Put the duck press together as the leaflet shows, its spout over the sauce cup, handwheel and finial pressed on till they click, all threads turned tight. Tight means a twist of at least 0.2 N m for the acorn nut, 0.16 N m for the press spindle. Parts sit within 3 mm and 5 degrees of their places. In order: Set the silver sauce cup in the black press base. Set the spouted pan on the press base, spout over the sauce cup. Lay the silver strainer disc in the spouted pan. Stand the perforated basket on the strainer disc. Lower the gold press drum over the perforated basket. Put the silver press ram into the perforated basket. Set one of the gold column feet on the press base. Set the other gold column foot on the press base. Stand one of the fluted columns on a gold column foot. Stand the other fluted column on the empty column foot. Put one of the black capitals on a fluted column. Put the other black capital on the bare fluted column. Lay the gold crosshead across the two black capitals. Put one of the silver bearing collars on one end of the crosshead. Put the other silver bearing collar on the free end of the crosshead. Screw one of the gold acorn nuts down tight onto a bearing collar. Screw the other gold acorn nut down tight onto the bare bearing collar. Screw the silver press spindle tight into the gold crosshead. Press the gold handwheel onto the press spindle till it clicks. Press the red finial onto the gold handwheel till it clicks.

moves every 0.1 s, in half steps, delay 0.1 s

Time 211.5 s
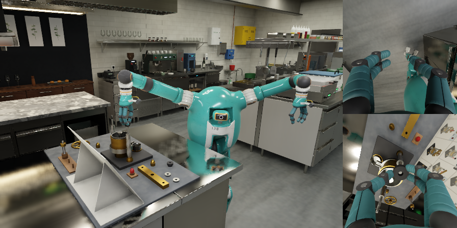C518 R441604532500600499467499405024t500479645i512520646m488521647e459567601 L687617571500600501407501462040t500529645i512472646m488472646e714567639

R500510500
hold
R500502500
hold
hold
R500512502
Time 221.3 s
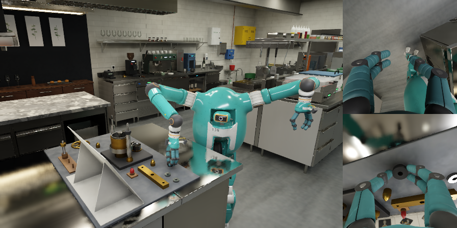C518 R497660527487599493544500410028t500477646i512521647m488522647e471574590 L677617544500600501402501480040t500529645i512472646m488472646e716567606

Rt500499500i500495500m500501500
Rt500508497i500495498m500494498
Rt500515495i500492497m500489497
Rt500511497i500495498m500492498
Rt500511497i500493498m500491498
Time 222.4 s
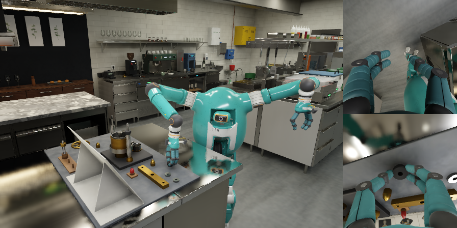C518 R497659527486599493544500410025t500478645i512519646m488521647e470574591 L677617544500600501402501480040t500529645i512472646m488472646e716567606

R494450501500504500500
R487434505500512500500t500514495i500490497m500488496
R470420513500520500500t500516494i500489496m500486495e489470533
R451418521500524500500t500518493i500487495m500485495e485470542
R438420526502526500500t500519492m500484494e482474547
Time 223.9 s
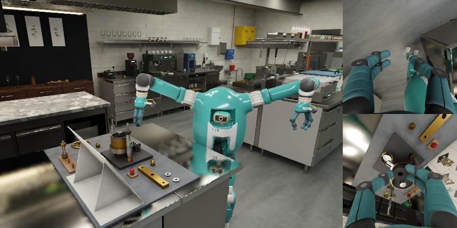C518 R449606548487599502481500402024t500479645i512519646m488521647e459565619 L677617544500600501402501480040t500529645i512472646m488472646e716567606

R416450537500530502500e502492510
R414456538500532502500
R412458538500532502500
R413466540500530502500
R415476540500528502500
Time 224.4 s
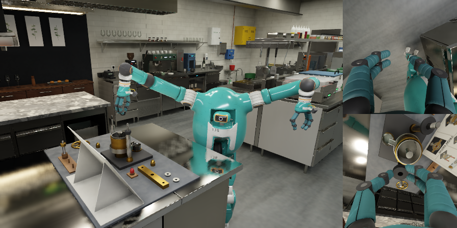C518 R426595559488599506453500412024t500479645i512519646m488521647e460563619 L677617544500600501402501480040t500529645i512472646m488472646e716568606

R424490535500522502500
R439506528502512502500
R461518519
R481524508
R495516503
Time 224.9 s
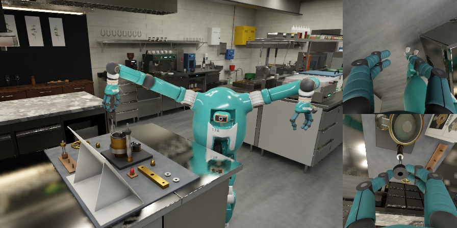C518 R412597566489599508444500417024t500479645i512519646m488521647e459565617 L677617544500600501402501480040t500529645i512472646m488472646e716568606

hold
hold
hold
R502502498497500505500
R503506497494500508500
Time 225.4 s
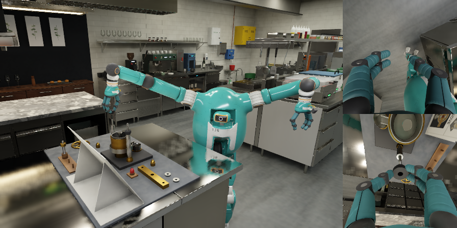C518 R412598565487599507444499417024t500479645i512519646m488521647e459565619 L677617544500600501402501480040t500529645i512472646m488472646e716568606

R502508500
R500508500498500502500
R502508500
R502508500
R500508500
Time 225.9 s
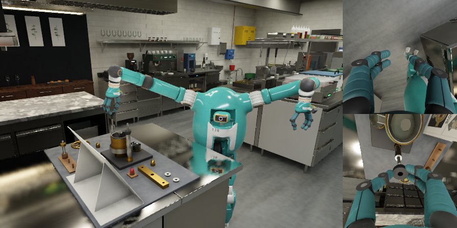C518 R412600565484599505444496417024t500479645i512519646m488521647e457567623 L677617544500600501402501480040t500529645i512472646m488472646e716568606

R500508500
R500506500
hold
R500500500
hold
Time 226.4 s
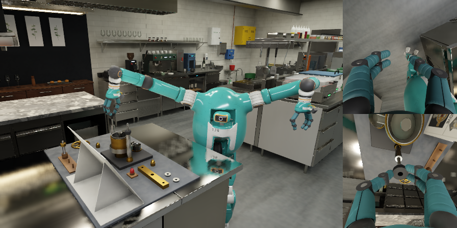C518 R412601565484599505444496417024t500479645i512519646m488521647e457567623 L677617544500600501402501480040t500529645i512472646m488472646e716568606

hold
R500510500
R500518500
R500520500t500518493m500483494e497502507
R500516500e499498504
R500512500
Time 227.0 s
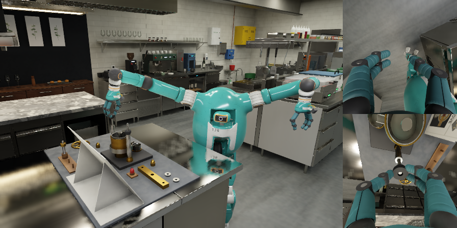C518 R412605565484599505444496417024t500479645i512519646m488521647e456568625 L677617544500600501402501480040t500529645i512472646m488472646e716567606

R500512500
R500506500
hold
hold
R500512500
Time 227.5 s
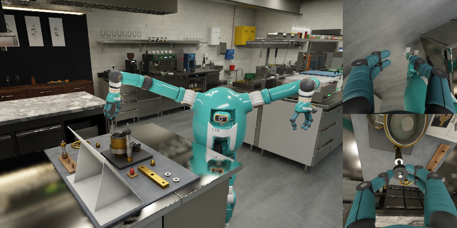C518 R412607565484599505444496417024t500479645i512519646m488521647e456568625 L677617544500600501402501480040t500529645i512472646m488472646e716568606

R500524500
R500530500
R500530500
R500524500
R500514500
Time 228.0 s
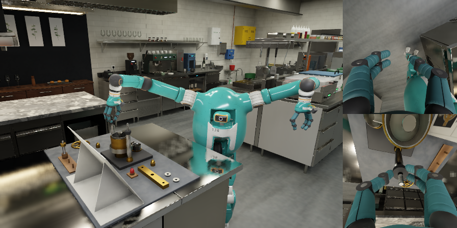C518 R412614565484599505444496417024t500479645i512519646m488521647e455570627 L677617544500600501402501480040t500529645i512472646m488472646e716568606

R500510500
R500508500
hold
hold
Rt500513495i500491497m500487495
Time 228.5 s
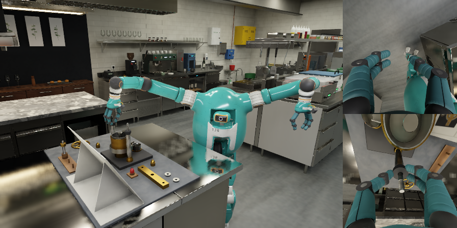C518 R412616565484599505444496417024t500479645i512519646m488521647e454571628 L677617544500600501402501480040t500529645i512472646m488472646e716568606

Rt500505499i500497499m500495499
Rt500499500i500501500m500501500
Rt500498500i500502500m500502500
Rt500497500i500503500m500503500
Rt500496500i500504500m500504500
Rt500493500i500508500m500506500
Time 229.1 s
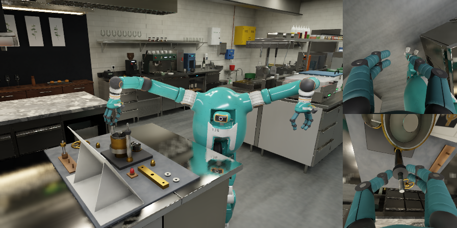C518 R412616565484599505444496417030t500476645i512522646m488524647e454571628 L677617544500600501402501480040t500529645i512472646m488472646e716568606

hold
hold
hold
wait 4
R500498500
R500480498
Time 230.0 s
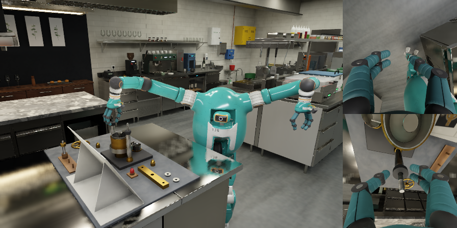C518 R412615565484599505444496417043t500469645i512529646m488530647e454571628 L677617544500600501402501480040t500529645i512472646m488472646e716568606

R501460496
R513446485499504496500
R526442470499506494500
R545454445496506493500
R560474427496508493500
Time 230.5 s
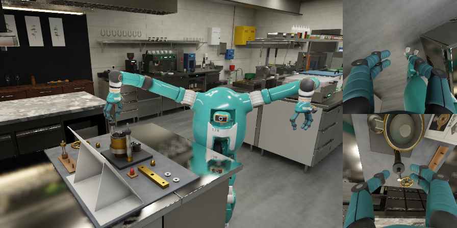C518 R416603561487599504442496419043t500469645i512529646m488530647e458566619 L677617544500600501402501480040t500529645i512472646m488472646e716568606

R566492420496508493500e532482442
R568502419494506493500
R568508421494506491500
R569518423496508491500
R569524423494508493500
